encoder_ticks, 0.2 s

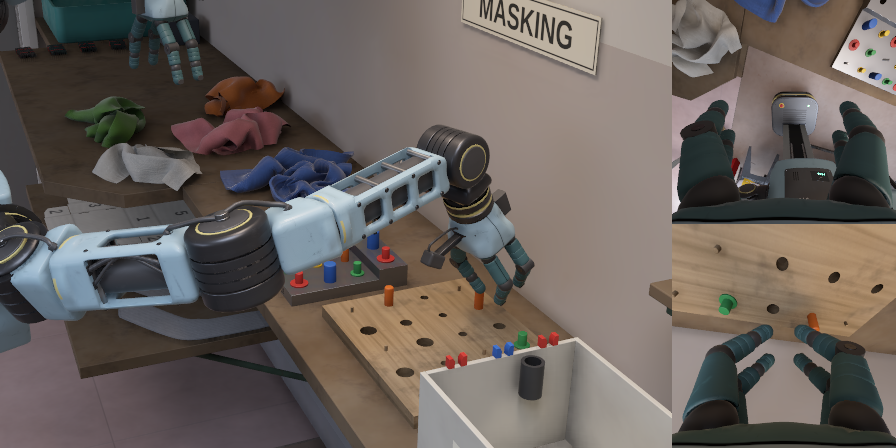R joints 120 65 -113 64 -82 74 94, 593 -520 77, 43 -3 -90, 10 100 1, 21, tips 19 -19 131, 19 19 131, -19 19 131, -19 -19 131. L joints 148 5 -134 51 -27 107 -59, 486 103 272, 0 0 -100, 0 -100 0, 112, tips 19 66 131, 19 -66 131, -19 -66 131, -19 66 131. Torso joints 473. Base. Camera -342 -1242 667, 61 68 -40, 75 -67 0
3417,2784,763,2782,1116,2886,3116,21,19,-19,131,19,19,131,-19,19,131,-19,-19,131,3728,2106,521,2625,1740,3260,1379,112,19,66,131,19,-66,131,-19,-66,131,-19,66,131,473,0,0,2048

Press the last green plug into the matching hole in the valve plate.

3399,2784,758,2673,1126,2882,3050,21,19,-18,132,19,19,131,-19,18,131,-19,-19,131,3727,2106,520,2624,1740,3260,1379,112,19,66,131,19,-66,131,-19,-66,131,-19,66,131,473,0,0,2048
